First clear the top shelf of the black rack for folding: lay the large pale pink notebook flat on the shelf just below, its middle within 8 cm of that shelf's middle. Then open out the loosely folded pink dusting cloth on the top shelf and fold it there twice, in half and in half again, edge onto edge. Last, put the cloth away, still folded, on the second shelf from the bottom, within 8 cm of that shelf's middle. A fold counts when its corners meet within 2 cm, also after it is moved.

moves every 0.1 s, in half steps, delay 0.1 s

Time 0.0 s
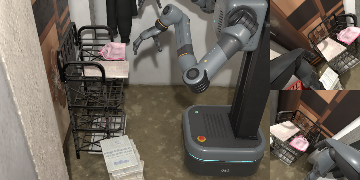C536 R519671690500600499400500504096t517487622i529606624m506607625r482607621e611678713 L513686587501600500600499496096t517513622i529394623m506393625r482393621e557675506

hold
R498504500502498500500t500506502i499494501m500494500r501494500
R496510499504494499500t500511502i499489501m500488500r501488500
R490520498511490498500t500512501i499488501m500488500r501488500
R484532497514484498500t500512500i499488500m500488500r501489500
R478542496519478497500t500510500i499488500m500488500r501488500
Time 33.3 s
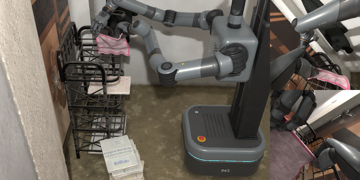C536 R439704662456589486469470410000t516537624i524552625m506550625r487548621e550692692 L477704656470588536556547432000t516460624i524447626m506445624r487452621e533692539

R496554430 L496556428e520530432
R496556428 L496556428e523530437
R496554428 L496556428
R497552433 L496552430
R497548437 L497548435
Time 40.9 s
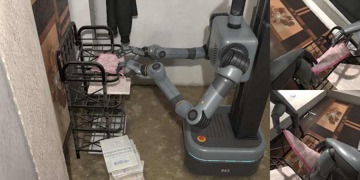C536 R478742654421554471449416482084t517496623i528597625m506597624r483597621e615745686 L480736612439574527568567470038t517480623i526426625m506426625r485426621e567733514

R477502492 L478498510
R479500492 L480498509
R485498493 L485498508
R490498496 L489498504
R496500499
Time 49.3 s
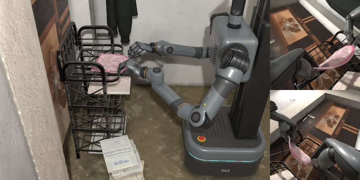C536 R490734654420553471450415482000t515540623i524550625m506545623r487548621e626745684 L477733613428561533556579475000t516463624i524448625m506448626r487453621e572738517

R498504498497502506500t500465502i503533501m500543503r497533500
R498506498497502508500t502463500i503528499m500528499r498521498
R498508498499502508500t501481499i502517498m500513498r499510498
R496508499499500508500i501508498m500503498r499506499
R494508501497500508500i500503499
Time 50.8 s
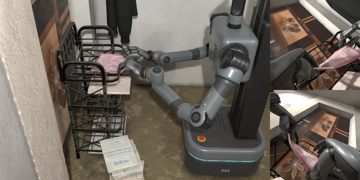C536 R485740653411534471467406490068t517504624i527589624m506589624r484589621e621743689 L477733613428561533556579475000t516463624i524448625m506448626r487453621e572738517

R494508499
R496506499500500502500
R498502500500500502500
R498500500
hold
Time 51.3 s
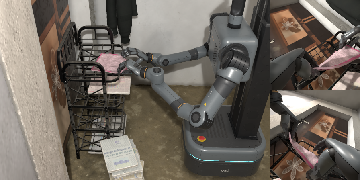C536 R483742653410531471471405490068t517504624i527589624m506589624r484589621e619742691 L477733613428561533556579475000t516463624i524448625m506448626r487453621e572738517

hold
hold
hold
hold
hold
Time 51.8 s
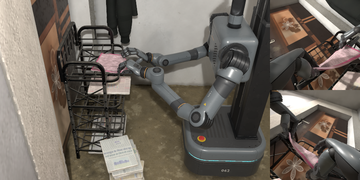C536 R483742653410531471471405490068t517504624i527589624m506589624r484589621e619742691 L477733613428561533556579475000t516463624i524448625m506448626r487453621e572738517

hold
R496500499
R492500499
R489502496
R483502495
R481502495
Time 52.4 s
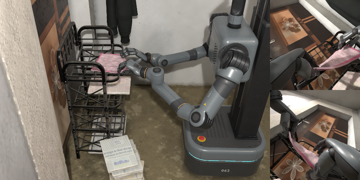C536 R481742653410531471471405490068t517504624i527589624m506589624r484589621e617743690 L477733613428561533556579475000t516463624i524448625m506448626r487453621e572738517

R481502495
R487502496
R490500498
hold
hold
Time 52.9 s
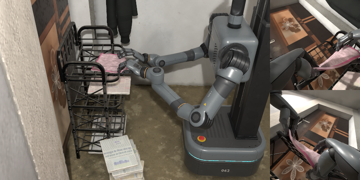C536 R477742652410531471471405490068t517504624i527589624m506589624r484589621e613743689 L477733613428561533556579475000t516463624i524448625m506448626r487453621e572738517

hold
R507502497t500506500i499494500m500495500r500496500
R515500496
R517494497i499494500m500495500r500496500
R516486499t500505500i499494500m500495500r500495500
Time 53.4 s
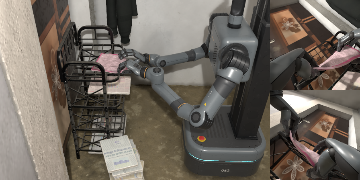C536 R479742651410531471470405490059t517509624i527583624m506585624r484585621e615743689 L477733613428561533556579475000t516463624i524448625m506448626r487453621e572738517

R516482501t500504500m500495500
R516478501t500504500i500495500m500495500r500495500
R516478501t500504500i500495500m500495500r500495500
R514476500t500504500m500495500r500495500
R512474502t500504500i500496500m500495500r500495500
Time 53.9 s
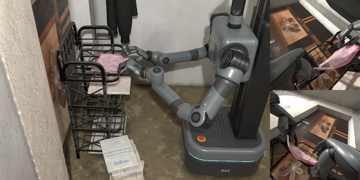C536 R484737651410531471470405490045t517514624i526576624m506577624r485578621e620744688 L477733613428561533556579475000t516463624i524448625m506448626r487453621e572738517

R510474502t500504500i500496500m500495500r500494500
R506478501t500504500i500496500m500495500r500494500
R504484503t500504500i500496500m500495500r501494500
R502494502t500504500i500496500m500495500r501494500
R502502500t500504500i500496500m500495500r501494500
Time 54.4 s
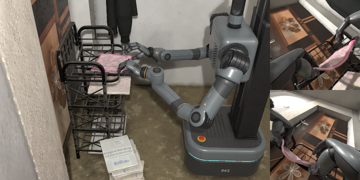C536 R486731652409531471471405490033t517520624i526570624m506570624r485569621e622744687 L477733613428561533556579475000t516463624i524448625m506448626r487453621e572738517

R500508500t499504500i500496500m500495500r501494500
R502508500t499505500i500496500m500495500r501494500
R502506500t500505500i500496500m500495500r501494500
R502506500t500505500i500496500m500495500r501494499
R500506500t500505500i500496500m500495500r501494499
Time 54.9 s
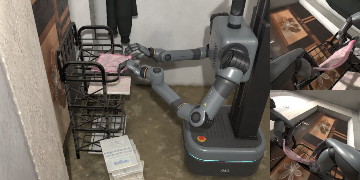C536 R486733652409531471471405490019t517527624i525564624m506562625r486560621e623744687 L477733613428561533556579475000t516463624i524448625m506448626r487453621e572738517

R502506500t500505500i500496500m500495500r501494500
R502506502t500505500i500496500m500495500
R502506502t500505500i500496500m500495500r500495500
R500504500t500505500i500495500m500495500r501494500
Rt500505500i500495500m500495500
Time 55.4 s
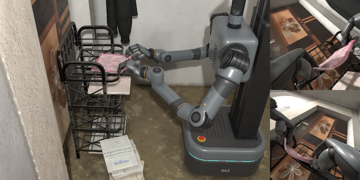C536 R487734653410531471471405490005t517534624i524557625m506554625r487552621e623743688 L477733613428561533556579475000t516463624i524448625m506448626r487453621e572738517

Rt500506500i500495500m500495500
Rt500506500i499495500m500495500
Rt500508499i499494499
Rt501509497m500496498
Rt503524491i499486495m500491495
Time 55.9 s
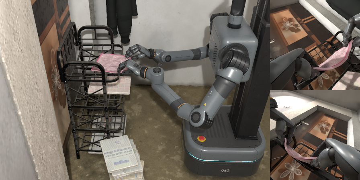C536 R487734652409531471471405490000t516536625i524553626m506551626r487548621e623743688 L477733613428561533556579475000t516463624i524448625m506448626r487453621e572738517

Rt505537483i498479491m500487493
R498496502500500498500t506542478i498476488m500486492 L498500500498500498500
R494488501501500494500 L498492500497500495500
R489474502504498487500 L494478501495500493500
R485460506507496481500 L491462505494502489500
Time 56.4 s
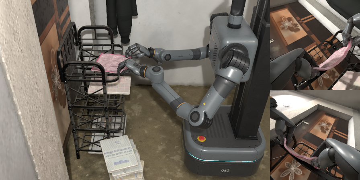C536 R486733653411534471468406490000t515538624i524552625m506550626r487548621e623744687 L477732613429563532558577473000t516463624i524448625m506449626r487453621e571737517

R478448508511494473500t507540479 L489448506492504485500e443452488
R474440508512494467500e444516472 L487440506491504480500e435438489
R474432510512494466500e425508485 L485434508491504480500e434434495
R474432510512494466500e414490514 L486434508489504480500e439432500
R470432511512496466500 L483436507489504480500e442430506
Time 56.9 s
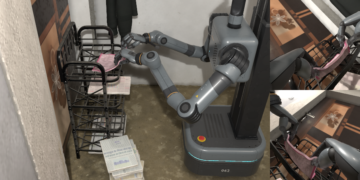C536 R480718655425559471445419478000t515538624i524552625m506550626r487548621e611747682 L474718615441576529568565466000t516464624i524448625m506449626r487453621e557725515

R466432510514496466500 L478434510489504480500
R457428513514496466500 L468432511491502480500
R451428516514498468500 L457430513491500482500
R442428517511500469500 L449430514491500484500
R435432515511500471500 L439432514492500485500
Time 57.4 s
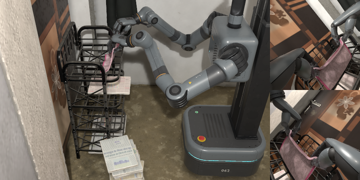C536 R469701658448582477425443467000t515538624i524552625m506550626r487548621e583733693 L466700618456587523577549459000t516464624i524449625m506449626r487453621e542706520

R429438514510500477500 L431440513494500489500
R425450512507500483500 L423452509495500493500
R421464509506500491500 L418466506499500496500
R417478508503500496500 L416478504
R422494505 L423492501
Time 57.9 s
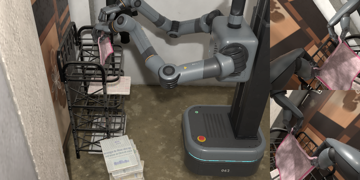C536 R450687661463591483417459463000t515538624i524552625m506550626r487548621e558710693 L447687621465591519580540456000t516464624i524449625m506449626r487453621e533689533

R435508503 L433506501
R457524503 L456524499e496490522
R482538501 L482538497
R508550499 L509550495
R529556499 L529558497
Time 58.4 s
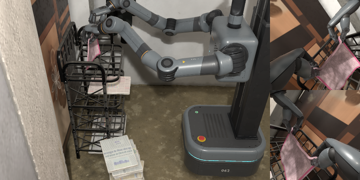C536 R438692661463591483416459463000t515538624i524552625m506550626r487548621e551703688 L435692621464591520580541457000t516464624i524449625m506449626r487453621e532685541

R545558499 L545560496
R555556499 L558558496
R561554496 L563556497
R563550497502502498500 L564552495498498500500
R563546497 L566548495
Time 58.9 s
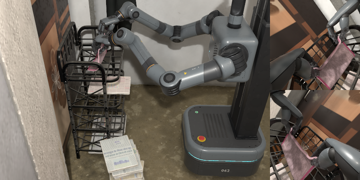C536 R451706661462591483416459464000t515538624i524552625m506550626r487548621e562717692 L449707621464591520580541457000t516464624i524449625m506449626r487453621e536698532

R563542497500504500500 L568544495500496498500e521536469
R565538497500504500500 L567540497500494498500
R565536497500504498500 L567536497
R561534498500504498500 L563534497498496500500
R553530497500504500500 L555528497500494500500
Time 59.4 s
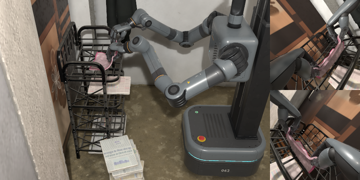C536 R468716660462591485415459467000t515538624i524552625m506550626r487548621e578728696 L467717620463591518582541460000t516464624i524449625m506449626r487453621e542709524

R541522497500504500500 L541522499
R529516499 L529516499
R516510499 L516508499
hold
hold
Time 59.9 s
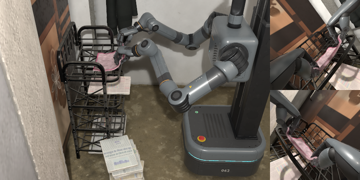C536 R476721660461591486414459469000t515538624i524552625m506550626r487548621e588733696 L475722619462591517583541462000t516464624i524449625m506449626r487453621e546715522

hold
hold
R498496502500496500500e494500497 L498498500
R496494501500492498500e489496502 L496496499498502498500
R491492503500486498500 L492492499498506498500
R485490504500480498500 L484488499498510498500
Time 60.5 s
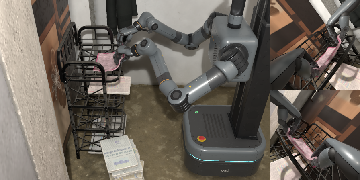C536 R476720660463592485415460465000t515538624i524552625m506550626r487548621e587733696 L475721619464592517583540461000t516464624i524449625m506449626r487453621e546714522

R475482502500478498500 L469484501498514498500e485470495
R465478502503480496500 L457482501498516498500
R453480502503484496500 L445482501498514498500
R445488503503488494500 L437488501498512498500
R439502504503492492500 L435502503500508498500
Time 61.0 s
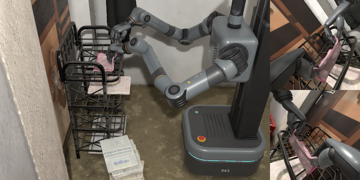C536 R467716660469593480421463451000t515538624i524552625m506550626r487548621e577725699 L465717620468593520578538451000t516464624i524449625m506449626r487453621e542707522

R439514504505496493500 L439516504500506500500
R445528503505498495500 L443528502
R453534502503500496500 L453534502
R463540502 L464538500
R473540502 L474538500
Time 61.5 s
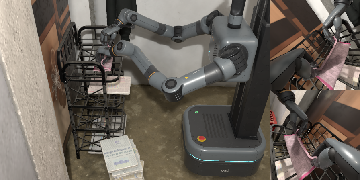C536 R453722660475595482421469447000t515538624i524552625m506550626r487548621e565718694 L450723621469593521577537448000t516464624i524449625m506450626r487453621e539704529

R484534501 L484532499
R492528501502500500500 L492526501
R496520499 L496518499
R498512502 L498510500
hold
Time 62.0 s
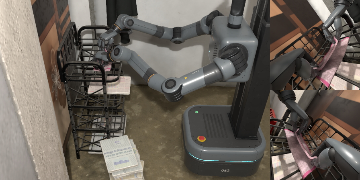C536 R449730660474595483421469447000t515538624i524552625m506550626r487548621e563719692 L447730621469593521577538448000t516464624i524449625m506450626r487453621e539707531

R500502500
R500500500
hold
Rt507539479 Lt506462480
Rt505528487i499485493m500494495r500505500 Lt504472487i499516493m500506495r500495501
Rt502506496i500502498m500507498r499514501 Lt502493496i500498498m500493499r499486501
Rt501490499i501513500m500514499r499516500 Lt501508499i501486499m500486499r498483500
